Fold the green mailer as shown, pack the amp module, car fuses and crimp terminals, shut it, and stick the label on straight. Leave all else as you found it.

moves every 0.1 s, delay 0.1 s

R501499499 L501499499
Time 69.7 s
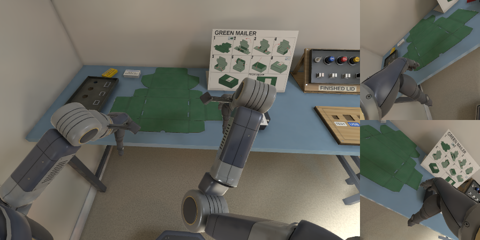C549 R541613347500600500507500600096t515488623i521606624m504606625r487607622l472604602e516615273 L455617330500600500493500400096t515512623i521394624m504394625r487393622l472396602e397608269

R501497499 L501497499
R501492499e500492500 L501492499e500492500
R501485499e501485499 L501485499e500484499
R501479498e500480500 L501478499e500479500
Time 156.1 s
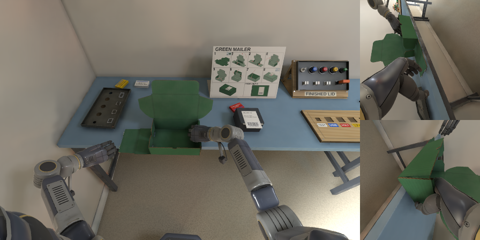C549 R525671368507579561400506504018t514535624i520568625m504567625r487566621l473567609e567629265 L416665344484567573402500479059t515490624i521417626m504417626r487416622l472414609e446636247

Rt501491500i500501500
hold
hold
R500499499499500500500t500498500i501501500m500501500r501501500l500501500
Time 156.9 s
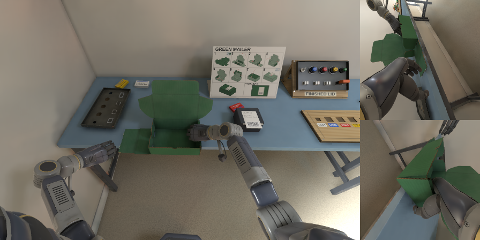C549 R524671368509583556400508503033t515523624i521572625m504571625r488572621l473573609e567628269 L416665344484567573402500479059t515490624i521417626m504417626r487416622l472414609e446636247

R498498499494501498500t500503500i500496500m500495500r500494500l500495500
R501500499i500496500m500495500r500494500l500495500
R503500499t500503500i500496500m500495500r500495500l500495500
R504500499502500502500t500503500i500496500m500495500r500494500l500495500
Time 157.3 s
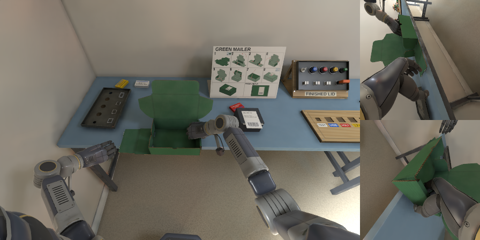C549 R523670368512588546401512503022t515528624i521566625m504564625r487564622l473566609e567625274 L416665343484567573402500479059t515490624i521417626m504417626r487416622l472414609e447636247

R504500498505500506500t500503500i500496500m500495500r500494500l500495500
R504500498507500508500t500503500i500496500m500499500r500494500l500495500
R504500498508501510500t500499500i500495500m500501500r500494500l500495500
R504499499508501510500t501505499i500498499m500497499r500497500
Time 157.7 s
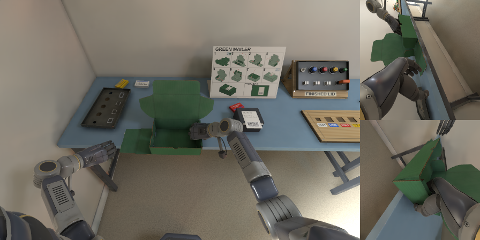C549 R525670368506585552400505503016t515530624i521562625m504560626r487557622l473560609e568627270 L416665343484567573402500479059t515490624i521417626m504417626r487416622l472414609e447636247

R503499499508501510500t502522493i499491496m500493497r501496498
R503499499509501510500t505537484i499484493m501489495r501498498
R502498499509501510500t505540480i499481492m501489495r501494497
R502498499507500509500i499480491m501487494r501491496l500497499
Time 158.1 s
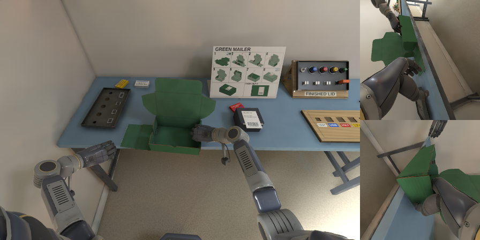C549 R525670368494578562401489505008t516535623i521559624m504558625r487557622l473557609e567630262 L416665344484567573402500479059t515490624i521417626m504417626r487416622l472414609e446636247

Rt503532483i499481492m500488495l500498499
hold
Ri500480491
Rt502533482i497481491
